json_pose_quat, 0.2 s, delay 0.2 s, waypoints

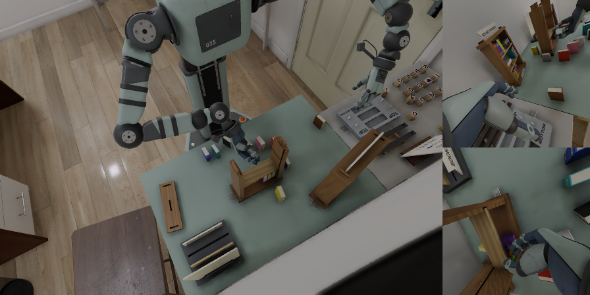R 449 -57 98, 93 36 -7, -5 -6 -100, 18, tips 13 24 105, 20 55 106, 6 55 105, -9 34 55. L 440 365 140, -17 -25 -95, -82 58 -1, 75, tips 13 5 105, 20 -83 105, 5 -84 105, -8 -34 55. Base. Camera 744 -269 891, -44 14 -89, 47 88 -9
{"right": {"position": [0.449, -0.057, 0.098], "rotation": [0.556, -0.611, 0.400, -0.396], "gripper": 0.018, "thumb": [0.013, 0.024, 0.105], "index": [0.020, 0.055, 0.106], "middle": [0.006, 0.055, 0.105], "ring": [-0.009, 0.034, 0.055]}, "left": {"position": [0.440, 0.365, 0.140], "rotation": [0.136, 0.453, -0.878, 0.073], "gripper": 0.075, "thumb": [0.013, 0.005, 0.105], "index": [0.020, -0.083, 0.105], "middle": [0.005, -0.084, 0.105], "ring": [-0.008, -0.034, 0.055]}, "base": [0.000, 0.000, 0.000]}

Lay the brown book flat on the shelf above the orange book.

{"right": {"position": [0.449, -0.057, 0.097], "gripper": 0.029, "thumb": [0.012, 0.009, 0.106], "index": [0.018, 0.071, 0.107], "middle": [0.005, 0.044, 0.093]}, "left": {"rotation": [0.137, 0.454, -0.877, 0.073], "gripper": 0.076, "index": [0.019, -0.083, 0.105], "middle": [0.005, -0.084, 0.106]}, "base": [0.000, -0.001, 0.000]}
